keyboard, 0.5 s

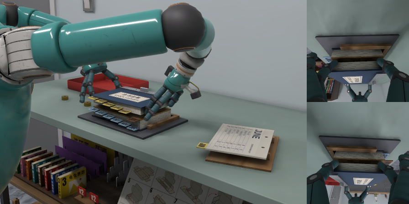R 30 339 1116, -40 85 34, -58 5 -81, 115, tips 0 -56 146, 12 96 135, -12 57 146. L -158 341 1273, 41 85 -34, 70 -5 72, 115, tips 0 55 146, 12 -96 134, -12 -57 146. Base. Camera 406, 0 28 96, 100 -1 0

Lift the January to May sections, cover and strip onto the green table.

R> a2 r40 w1 L> a1 r39 w1
